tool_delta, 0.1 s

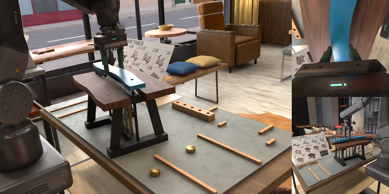R -137 266 1045, 0 100 0, -80 0 -60, 51. Base. Camera 532, -3 35 94, 100 8 0

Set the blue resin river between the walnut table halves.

R500500505500500500490 B500500500
